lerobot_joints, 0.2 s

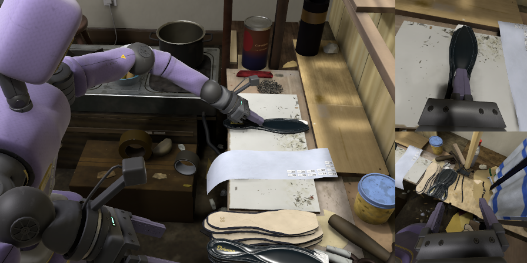R joints 83 85 -19 127 -89 79 10, 408 -247 328, 78 20 -60, 42 -87 26, 68. L joints 101 54 -123 56 57 1 -127, 592 379 28, 82 2 -57, 2 -100 0, 0. Torso joints 53. Camera 475 -520 779, -6 74 -67, 100 7 -1
{"right_j1.pos": 83.0, "right_j2.pos": 85.4, "right_j3.pos": -18.9, "right_j4.pos": 127.2, "right_j5.pos": -89.4, "right_j6.pos": 79.2, "right_j7.pos": 10.4, "right_grip.pos": 100, "left_j1.pos": 101.1, "left_j2.pos": 53.9, "left_j3.pos": -122.7, "left_j4.pos": 56.3, "left_j5.pos": 56.6, "left_j6.pos": 1.3, "left_j7.pos": -127.0, "left_grip.pos": 0, "t1.pos": 52.9}

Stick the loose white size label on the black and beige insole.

{"right_j1.pos": 83.0, "right_j2.pos": 85.3, "right_j3.pos": -18.9, "right_j4.pos": 127.2, "right_j5.pos": -89.5, "right_j6.pos": 79.3, "right_j7.pos": 10.4, "right_grip.pos": 100, "left_j1.pos": 99.6, "left_j2.pos": 53.7, "left_j3.pos": -121.1, "left_j4.pos": 55.7, "left_j5.pos": 56.3, "left_j6.pos": 1.3, "left_j7.pos": -127.5, "left_grip.pos": 0, "t1.pos": 52.9}
